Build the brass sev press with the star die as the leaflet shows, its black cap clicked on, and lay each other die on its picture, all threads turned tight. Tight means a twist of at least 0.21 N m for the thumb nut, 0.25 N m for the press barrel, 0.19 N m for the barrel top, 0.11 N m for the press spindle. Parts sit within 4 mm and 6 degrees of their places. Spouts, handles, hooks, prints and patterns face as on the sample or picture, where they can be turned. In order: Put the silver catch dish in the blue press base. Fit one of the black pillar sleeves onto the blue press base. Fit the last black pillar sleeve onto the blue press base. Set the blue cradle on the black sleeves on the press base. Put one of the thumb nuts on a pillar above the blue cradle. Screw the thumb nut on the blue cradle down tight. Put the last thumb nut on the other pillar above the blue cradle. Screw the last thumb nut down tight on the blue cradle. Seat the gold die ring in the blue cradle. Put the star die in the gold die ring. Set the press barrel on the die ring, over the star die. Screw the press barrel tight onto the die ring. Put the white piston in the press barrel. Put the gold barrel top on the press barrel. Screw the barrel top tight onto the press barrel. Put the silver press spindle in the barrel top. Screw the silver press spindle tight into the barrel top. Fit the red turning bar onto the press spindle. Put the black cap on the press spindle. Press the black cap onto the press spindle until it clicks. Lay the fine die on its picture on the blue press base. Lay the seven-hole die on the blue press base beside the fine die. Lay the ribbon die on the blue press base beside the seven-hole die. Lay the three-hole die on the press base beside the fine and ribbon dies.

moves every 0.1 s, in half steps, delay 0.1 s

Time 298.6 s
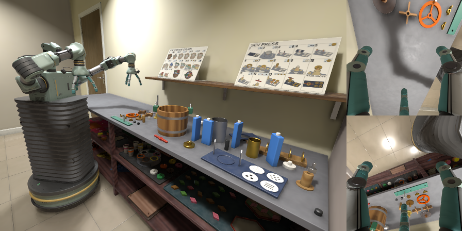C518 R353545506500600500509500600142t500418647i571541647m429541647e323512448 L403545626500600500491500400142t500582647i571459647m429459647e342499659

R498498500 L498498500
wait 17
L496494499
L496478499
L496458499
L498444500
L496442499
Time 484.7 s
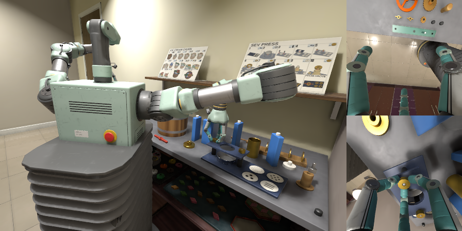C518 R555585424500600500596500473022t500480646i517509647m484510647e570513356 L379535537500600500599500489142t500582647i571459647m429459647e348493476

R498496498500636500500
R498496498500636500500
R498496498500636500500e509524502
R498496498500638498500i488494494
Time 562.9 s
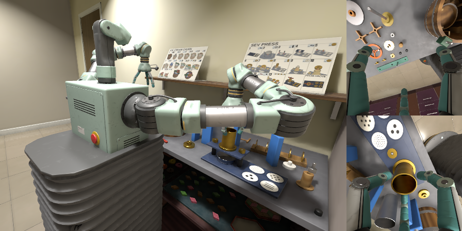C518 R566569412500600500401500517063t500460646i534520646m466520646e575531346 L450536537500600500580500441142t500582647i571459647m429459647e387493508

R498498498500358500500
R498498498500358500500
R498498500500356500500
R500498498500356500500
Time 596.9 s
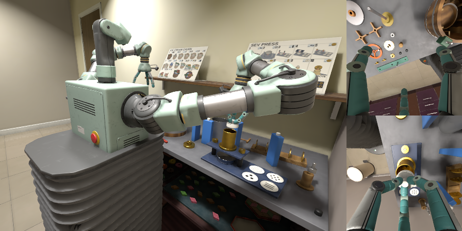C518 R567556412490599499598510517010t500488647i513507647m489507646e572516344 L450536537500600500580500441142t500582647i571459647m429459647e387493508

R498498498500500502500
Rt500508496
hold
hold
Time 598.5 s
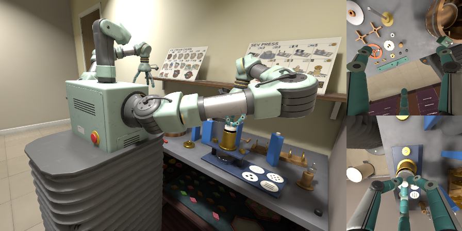C518 R567560412488599500598512518011t500488646i513507647m489507646e573519343 L450536537500600500580500441142t500582647i571459647m429459647e387493508

R498520500
R498522500500500500500
R500524500t500511495i488494494m509496496
R503520497t500513493i486494493m509497496
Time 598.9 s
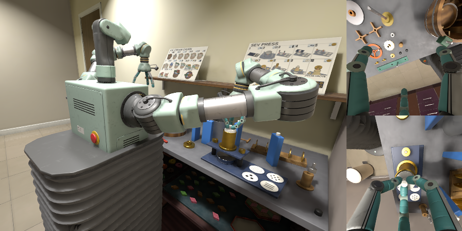C518 R566564412488599500598512518010t500486647i513505646m490505644e573520343 L449536537500600500580500441142t500582647i571459647m429459647e387493508

Ri486493492m511494494
Ri486491492
Rt501511495
hold
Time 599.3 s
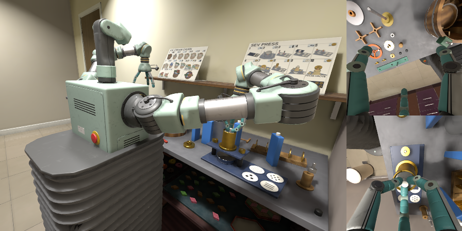C518 R567567412488599500598512518010t500488646i513507646m489507646e573522342 L450536537500600500580500441142t500582647i571459647m429459647e387493508

Rt500508496i489493494m509495495
Rt500503498i496498498m503498498
Rt500499500i501500500m499500500
Rt500498500i502501500m498501500
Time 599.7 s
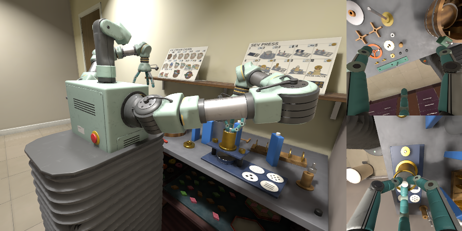C518 R567566412488599500598512518012t500487646i513507647m488507646e573522342 L450536537500600500580500441142t500582647i571459647m429459647e387493508

Rt500497500i503502500m497502500
Rt500496500i503502500m497502500
Rt500494500i504503500m495503500
Rt500495500i503502500
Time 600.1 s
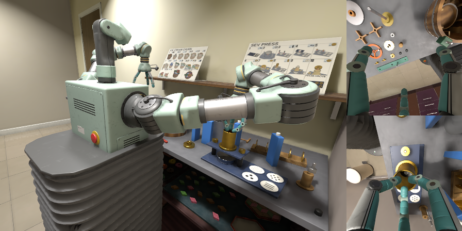C518 R567566412488599500598512518019t500483647i517509647m485509646e573522342 L450536537500600500580500441142t500582647i571459647m429459647e387493508

hold
Rt500498500m497501501
hold
Rm497501502
R498498498m497502502
hold
R498496498m496502501
R498486498
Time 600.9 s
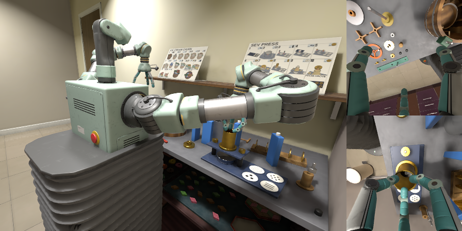C518 R567566412488599500598512518026t500479647i519511647m483510646e573522342 L450536537500600500580500441142t500582647i571459647m429459647e387493508

R500474498m496502501
R500462498e495474507
R498458498m501500500e496474509
R496468499m502499500
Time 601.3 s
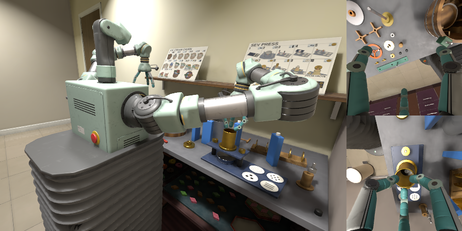C518 R567562412488599500598512518029t500479647i519511647m479512647e573520343 L450536537500600500580500441142t500582647i571459647m429459647e387493508

hold
hold
hold
hold
R476498520502486498500t500493500i505503500m494503500
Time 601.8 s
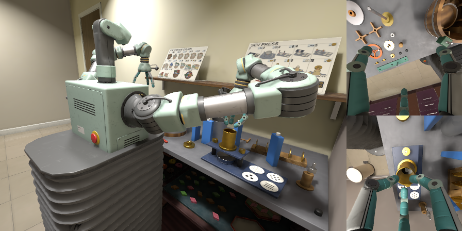C518 R567559412488599500598512518027t500479647i519511647m481511647e572518343 L450536537500600500580500441142t500582647i571459647m429459647e387493508

R452500543503472497500
R428506565505456495500t500495500i505503500
R417516576505448495500
R413528577505444495500
